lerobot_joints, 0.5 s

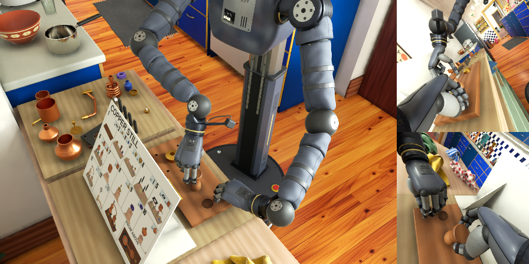R joints 65 -2 -98 77 32 -62 70, 510 161 893, 0 0 -100, 91 42 0, 38, tips 15 17 124, 24 71 125, 5 69 125, -10 42 56, -22 41 51. L joints 24 32 -13 54 101 -93 -106, 478 266 843, 1 -50 -87, 0 87 -50, 0, tips 16 -41 123, 21 -56 125, 4 -56 126, -12 -57 122, -27 -59 109. Torso joints 796. Base. Camera 1017 637 1758, -53 -48 -70, -67 74 0
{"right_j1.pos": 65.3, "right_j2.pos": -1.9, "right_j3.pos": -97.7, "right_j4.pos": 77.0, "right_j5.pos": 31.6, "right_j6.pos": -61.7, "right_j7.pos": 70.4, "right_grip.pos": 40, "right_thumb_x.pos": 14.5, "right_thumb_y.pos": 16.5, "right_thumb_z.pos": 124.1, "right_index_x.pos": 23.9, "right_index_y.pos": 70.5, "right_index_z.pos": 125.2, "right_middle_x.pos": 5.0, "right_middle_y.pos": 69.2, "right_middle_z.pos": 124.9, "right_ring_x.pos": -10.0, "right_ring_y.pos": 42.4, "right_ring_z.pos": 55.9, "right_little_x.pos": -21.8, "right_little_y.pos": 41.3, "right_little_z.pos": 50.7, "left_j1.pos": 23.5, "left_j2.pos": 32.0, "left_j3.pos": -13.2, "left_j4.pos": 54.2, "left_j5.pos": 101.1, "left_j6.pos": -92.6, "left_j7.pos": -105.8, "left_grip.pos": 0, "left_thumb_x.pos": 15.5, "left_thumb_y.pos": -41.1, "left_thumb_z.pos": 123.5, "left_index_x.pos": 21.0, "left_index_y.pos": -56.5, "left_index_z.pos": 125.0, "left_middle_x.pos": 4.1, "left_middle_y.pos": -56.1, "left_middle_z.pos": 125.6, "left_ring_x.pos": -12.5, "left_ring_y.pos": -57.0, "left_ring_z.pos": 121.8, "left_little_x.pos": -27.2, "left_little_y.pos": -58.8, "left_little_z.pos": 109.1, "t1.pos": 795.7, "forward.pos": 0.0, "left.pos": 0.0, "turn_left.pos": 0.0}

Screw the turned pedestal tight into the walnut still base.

{"right_j1.pos": 64.2, "right_j2.pos": 0.0, "right_j3.pos": -94.7, "right_j4.pos": 77.7, "right_j5.pos": 34.2, "right_j6.pos": -57.7, "right_j7.pos": 58.9, "right_grip.pos": 51, "right_thumb_x.pos": 14.2, "right_thumb_y.pos": 11.1, "right_thumb_z.pos": 124.2, "right_index_x.pos": 24.0, "right_index_y.pos": 77.6, "right_index_z.pos": 125.5, "right_middle_x.pos": 5.3, "right_middle_y.pos": 76.4, "right_middle_z.pos": 125.1, "right_ring_x.pos": -10.3, "right_ring_y.pos": 41.9, "right_ring_z.pos": 56.1, "right_little_x.pos": -21.0, "right_little_y.pos": 40.5, "right_little_z.pos": 51.2, "left_j1.pos": 23.9, "left_j2.pos": 31.2, "left_j3.pos": -13.7, "left_j4.pos": 51.9, "left_j5.pos": 100.4, "left_j6.pos": -92.3, "left_j7.pos": -107.3, "left_grip.pos": 28, "left_thumb_x.pos": 13.3, "left_thumb_y.pos": -14.1, "left_thumb_z.pos": 126.5, "left_index_x.pos": 21.0, "left_index_y.pos": -56.5, "left_index_z.pos": 125.0, "left_middle_x.pos": 4.1, "left_middle_y.pos": -56.0, "left_middle_z.pos": 125.7, "left_ring_x.pos": -12.5, "left_ring_y.pos": -57.4, "left_ring_z.pos": 121.9, "left_little_x.pos": -27.1, "left_little_y.pos": -58.7, "left_little_z.pos": 109.1, "t1.pos": 795.2, "forward.pos": 0.0, "left.pos": 0.0, "turn_left.pos": 0.0}
